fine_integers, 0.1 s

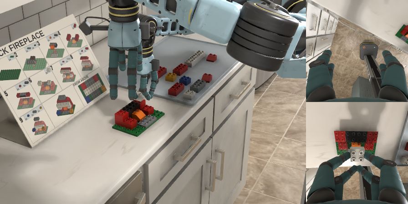R 463 -122 1019, -1 0 -100, -45 -89 1, 26, tips 19 -20 130, 19 22 131, -19 5 131, -19 -5 131. L 453 291 1274, 0 0 -100, 0 -100 0, 112, tips 19 66 131, 19 -66 131, -19 -66 131, -19 66 131. Base. Camera 315 1206 1726, 8 -87 -48, -100 -8 -1
46276,-12239,101895,30521,-7229,-91,2604,1907,-2034,13042,1857,2190,13058,-1857,520,13087,-1857,-541,13090,45258,29100,127376,31414,29,-23,11170,1858,6611,13104,1857,-6609,13104,-1857,-6609,13104,-1857,6615,13101,0,0,0

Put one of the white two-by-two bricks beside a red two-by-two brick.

48298,-8034,100536,30572,-7320,8,1162,1904,-1019,12724,1857,436,12424,-1857,-1342,12091,-1857,1244,12168,45254,29118,127366,31403,29,-42,11170,1858,6611,13104,1857,-6609,13104,-1857,-6609,13104,-1857,6615,13101,-4,-15,-1
